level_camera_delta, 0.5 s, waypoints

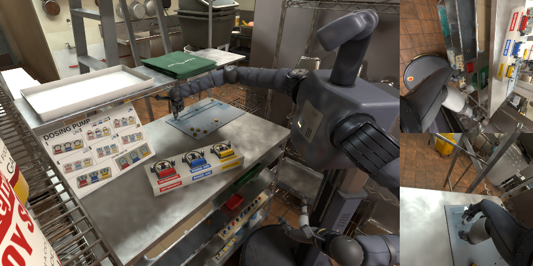R -158 704 1243, 0 100 0, -8 0 100, 29, tips 15 25 125, 24 69 126, 6 69 125, -10 40 66, -21 39 59. L 309 669 513, 8 5 100, 51 -86 0, 96, tips 15 12 123, 21 -106 124, 4 -106 125, -13 -107 122, -28 -104 102. Base. Camera 771, -1 56 83, 100 1 0

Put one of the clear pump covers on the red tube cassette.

R511504526500505500499t500500500i500500500m500499500r500500499l500500500 L500500500 B500500500
